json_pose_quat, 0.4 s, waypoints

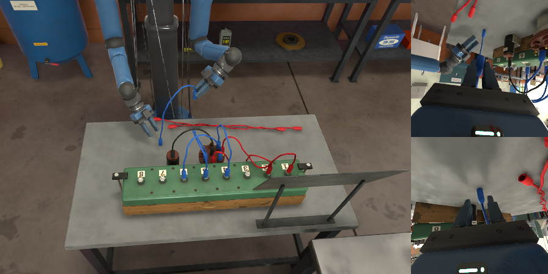R 467 -15 866, 44 48 -76, -78 62 -5, 36. L 383 190 1043, 37 -68 -63, 87 49 0, 18. Base. Camera 1398 157 2038, -61 5 -79, 2 100 5
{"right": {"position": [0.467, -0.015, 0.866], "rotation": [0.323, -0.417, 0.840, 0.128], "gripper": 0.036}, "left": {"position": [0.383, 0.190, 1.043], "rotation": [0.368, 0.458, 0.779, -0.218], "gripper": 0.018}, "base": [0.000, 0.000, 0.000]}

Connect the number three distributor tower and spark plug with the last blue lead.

{"right": {"position": [0.488, 0.012, 0.832], "rotation": [0.326, -0.459, 0.818, 0.113], "gripper": 0.000}, "left": {"rotation": [0.369, 0.458, 0.779, -0.218], "gripper": 0.000}}
